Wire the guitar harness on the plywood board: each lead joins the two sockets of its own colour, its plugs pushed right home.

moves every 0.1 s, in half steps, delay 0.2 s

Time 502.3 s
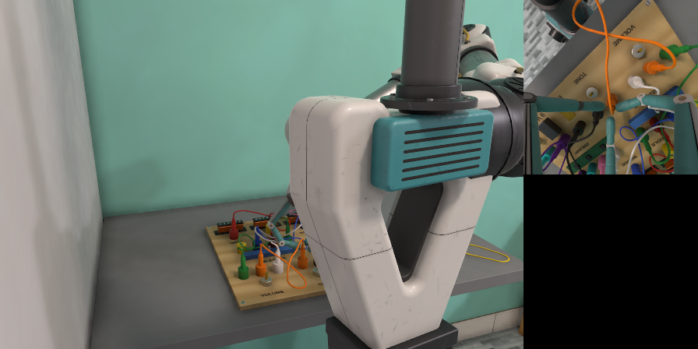C518 R524618461500600500442500581025t500481668i516509668m483509668e606508475

R532408511500472500500i497499499
R553430519500456500500
R569462526501442498500
R578480531501436498500
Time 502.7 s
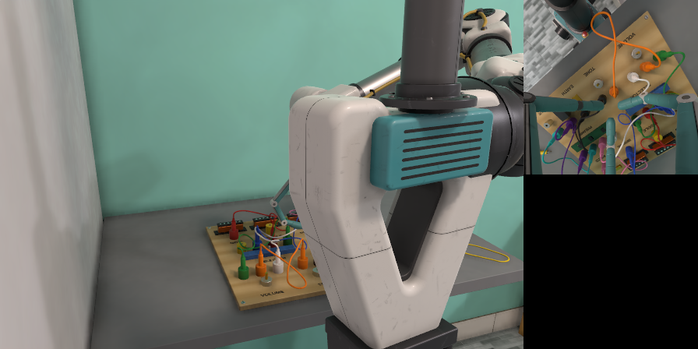C518 R527605462499600500435500576026t500481668i517510668m484510667e611501472

R580488532501434498500
R580492532501434498500e591528457
R580496532501432498500
R578498531501432498500e583544454
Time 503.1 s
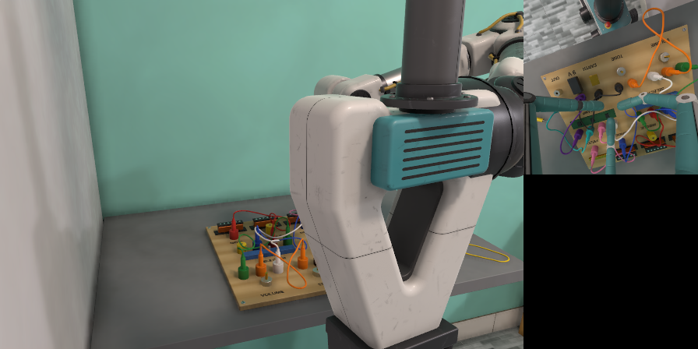C518 R540601468499600500412499547025t500481668i516509668m484510667e627503465

R578498531501432498500e584558452
R580500532501434498500e577552449
R580500532501434498500
R580500532501432498500
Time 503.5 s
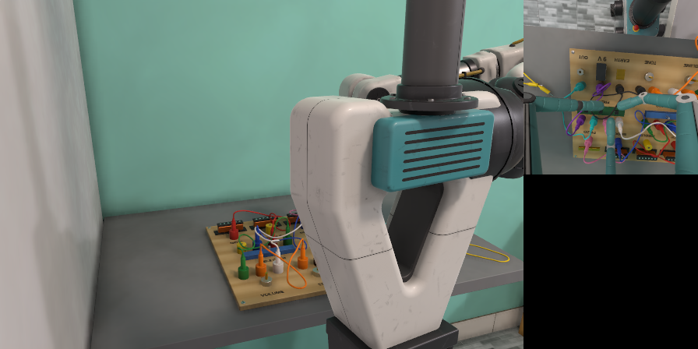C518 R552601473499600500401499514025t500481668i516509668m484510667e641509458

R578500531501432498500
R580502532500432500500
R580506532501432498500
R580508532501432498500
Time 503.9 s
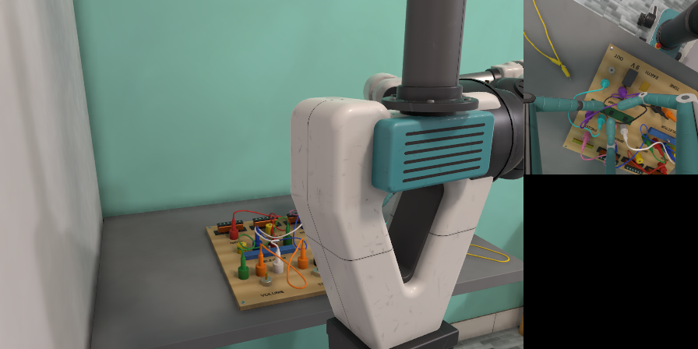C518 R568601479500600500404500471025t500481668i516509668m484510667e652517449

R579510530501432498500
R578512531501434498500
R579520530500434500500
R578530531500436500500
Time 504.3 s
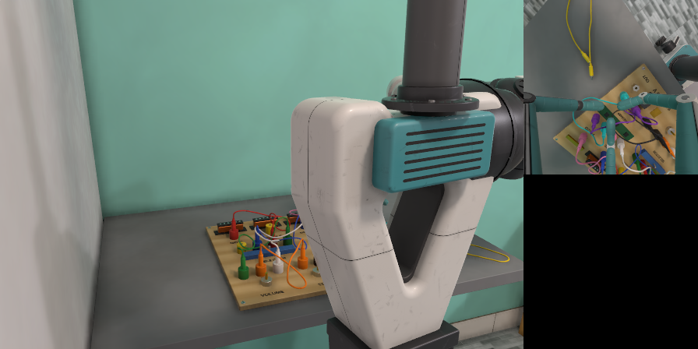C518 R581603485500600500423499436025t500481668i516509668m484510667e660524440

R565550526501444498500
R546570519501460498500
R525574508503476499500
R510562502
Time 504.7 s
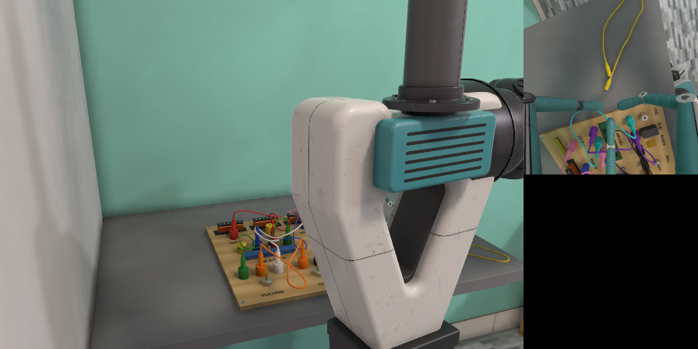C518 R594609490499600499450499413025t500481668i516509668m484510667e665529433

R503538499
R499518497
hold
hold
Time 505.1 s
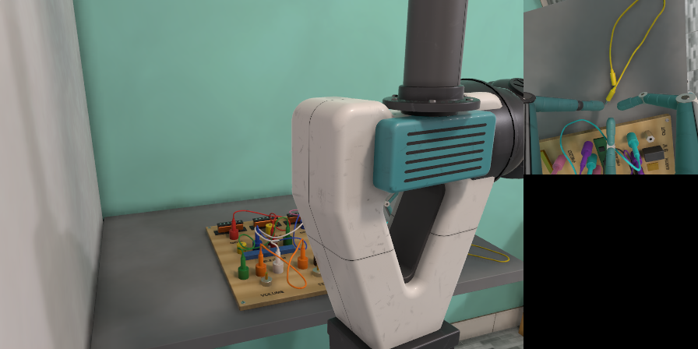C518 R596620491500600500456500410025t500481668i516509668m484510667e665530432

R500498496
hold
R500500496
R501510496500498500500
R506524496500496500500
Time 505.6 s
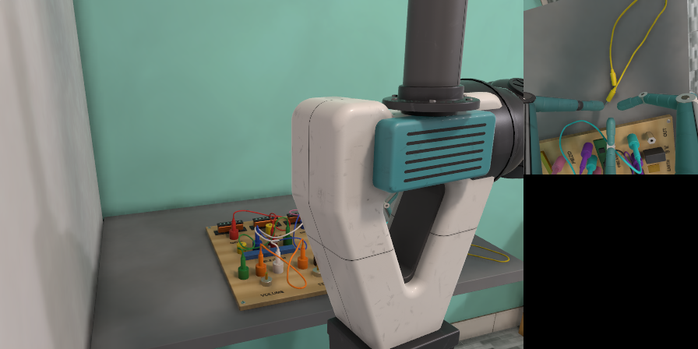C518 R596620491500600500456500410025t500481668i516509668m484510667e665531432

R509542493500494500500
R509554493500494500500
R507554494
R503546497
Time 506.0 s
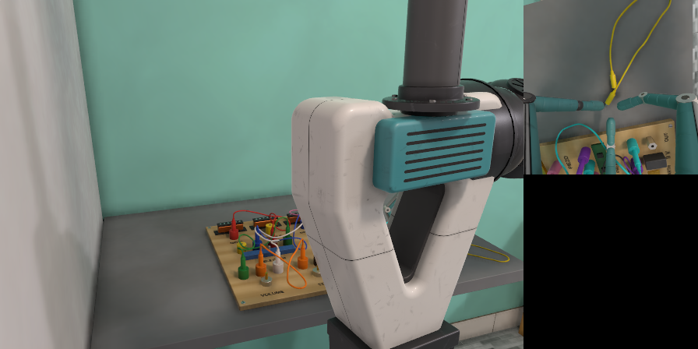C518 R597624491500600500458500409025t500481668i516509668m484510667e665531432

R501532498
R499520497
R499510497
hold
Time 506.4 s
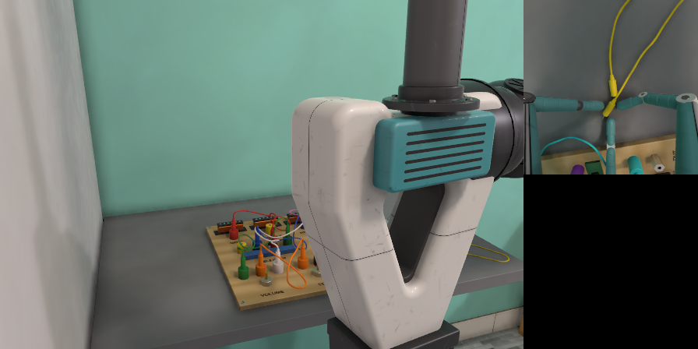C518 R598633491500600500460500408025t500481668i516509668m484510667e664531433

hold
hold
R498500495t500504501i496498500m504497500
hold
Rt500504501i496498500m504497500
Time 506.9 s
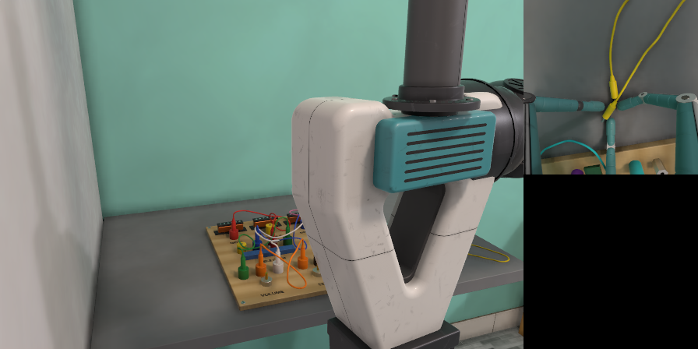C518 R598634491500600500460500409024t500482667i516509667m484510667e664531434

Rt500504501i496497500m504498500
Rt500499501i496497500m500501500
Rt500501500i499499499m501499499
Rt500507496i492495495m508494495
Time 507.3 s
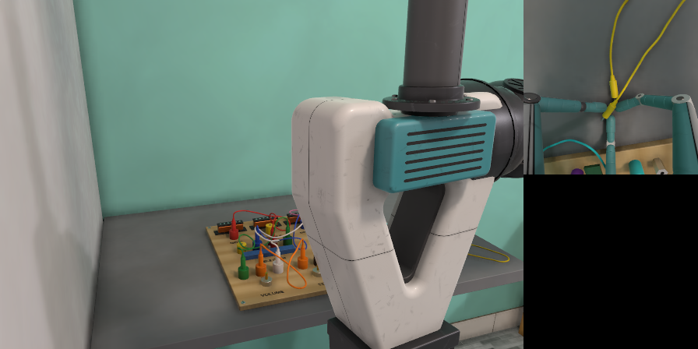C518 R598633491500600500460500408014t500486667i511507668m488507668e664531433

Rt500513492i486492490m516490490
Rt500516490i483489488m518489488
Rt500516491m514490491
Ri488490492
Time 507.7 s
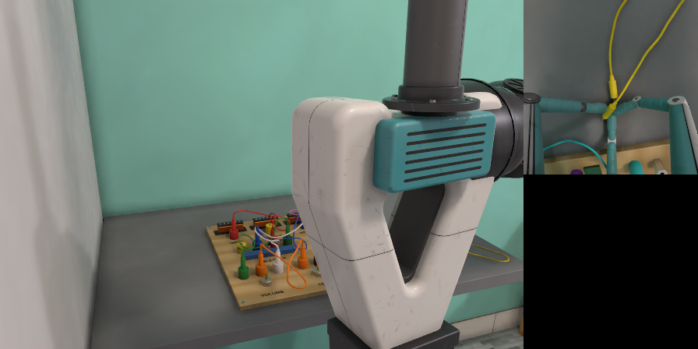C518 R598634491500600500460500409006t500487666i505506665m494506665e664531433

hold
hold
hold
hold
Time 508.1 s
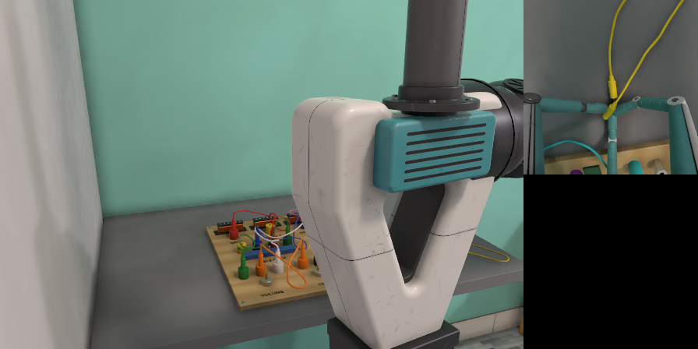C518 R598634490500600500460500409005t500488665i505506664m496506664e664531433

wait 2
R499482497
R501462498
R501428503502502501500
R503396514503504503500
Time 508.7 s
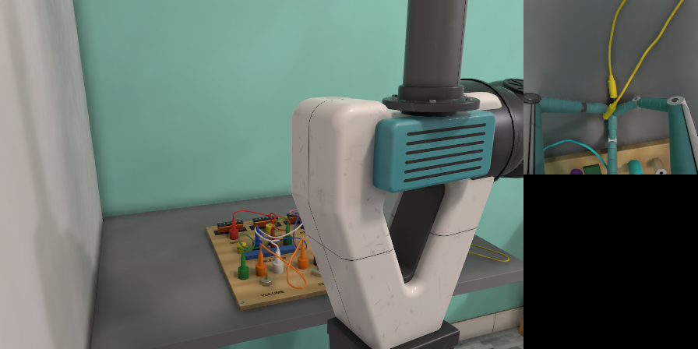C518 R598633490500600500460500409005t500488665i505506664m496506664e664531433

R509360547506514511500
R519332581511526522500
R527306610517540533500
R533286621527550541500
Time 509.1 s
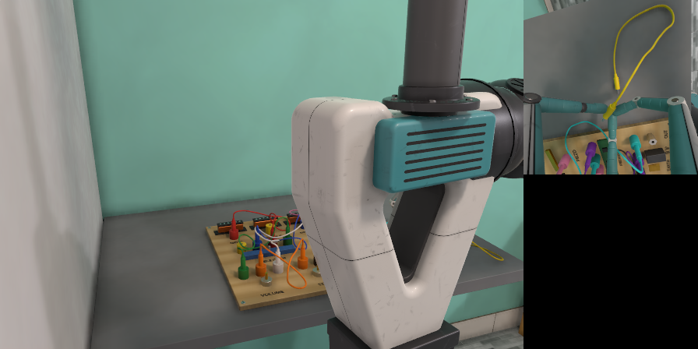C518 R599615495496600503455501410005t500488665i505506664m496506664e666531429

R536270609536558545500
R535260585544564546500
R530254542550568542500
R524252499555568540500
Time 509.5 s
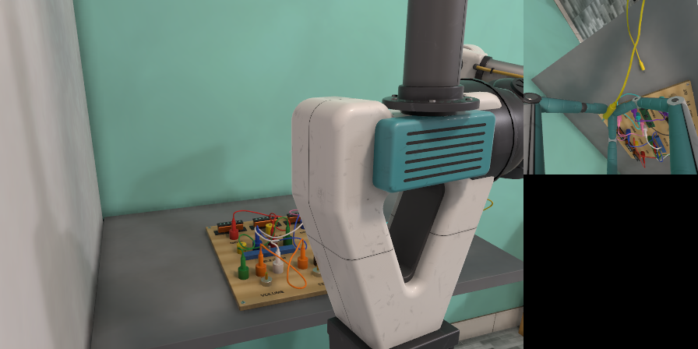C518 R603579516477595522431500427005t500488665i505506664m496506664e668531425

R516256455556566531500e518532451
R510266422554560526500e509526471
R504282405548552519500e501508496
R499304405540542514500e490480524
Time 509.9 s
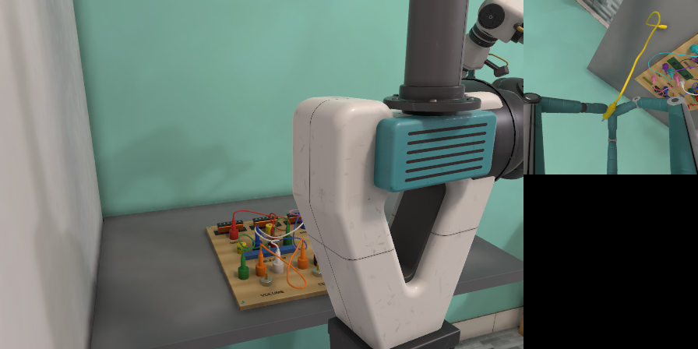C518 R607537519474576560408501460005t500488665i505506664m496506664e672534417

R491330427527528509500
R481356451514516503500
R461392474
R443424481
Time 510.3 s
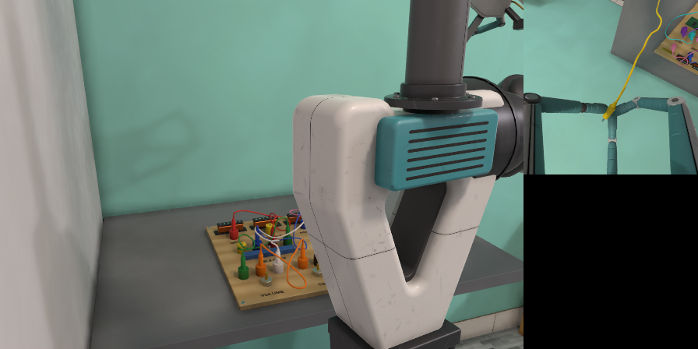C518 R608503506485558580402500482005t500488665i505506664m496506664e671532420

R419458480
R399480479
R374492475
R352496471
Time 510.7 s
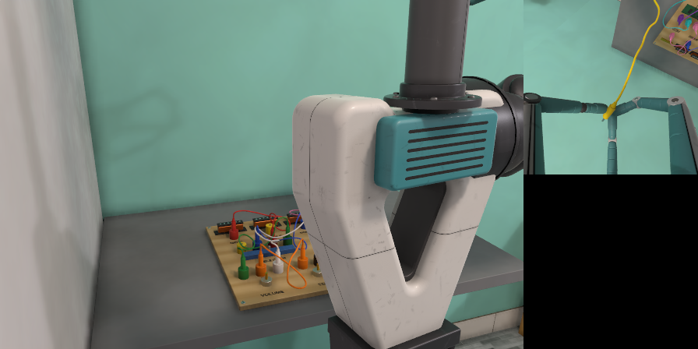C518 R598491503487558581401500484005t500488665i505506664m496506664e666519430

R327498465e427410568
R307498461e404394573
R283498456e372376578
R261498451e346354561
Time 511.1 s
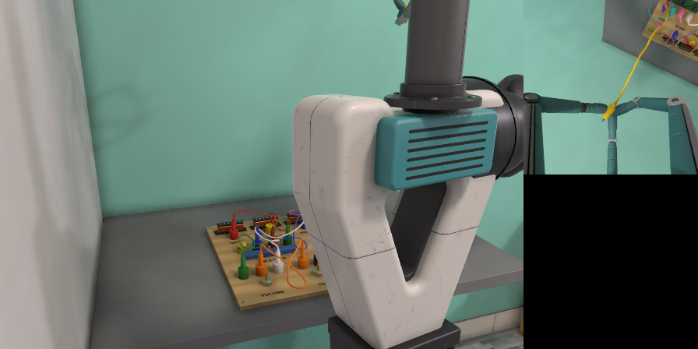C518 R573490499487558581401500484005t500488665i505506664m496506664e656506441

R238498448e316338538
R226498446e292334509
R227496444e278354490
R237498446e272392482
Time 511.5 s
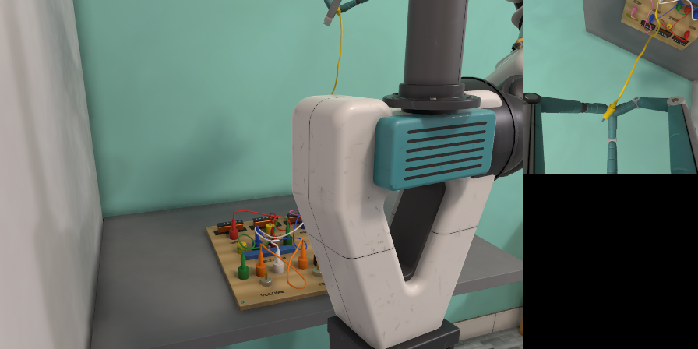C518 R533491492487558580401500484005t500488665i505506664m496506664e630481453

R259498450e282432479
R280498457e298462477
R304498462e319482472
R326500467e340496468
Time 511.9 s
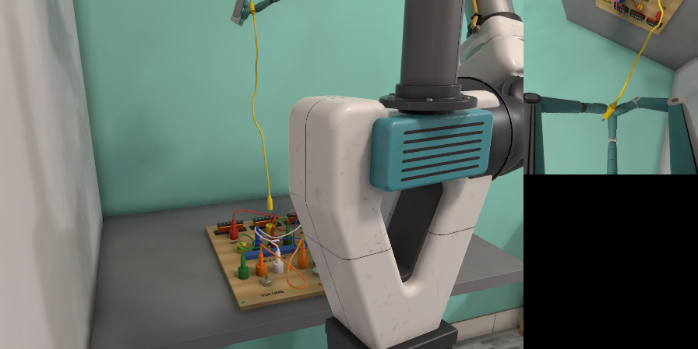C518 R494490485488558581401501485005t500488665i505506664m496506664e589458450

R351508468
R371524472
R395550477
R417578482
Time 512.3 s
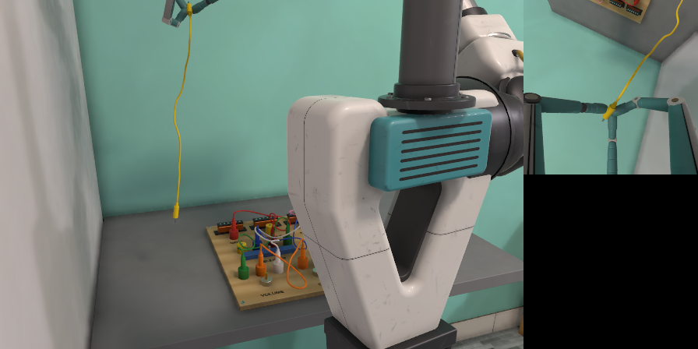C518 R460492479488558580401501485005t500488665i505506664m496506664e560456445

R444614488e442540511
R467640491497502501500e455546521
R493650495487508499500e469550533
R516644498475514497500e480552539
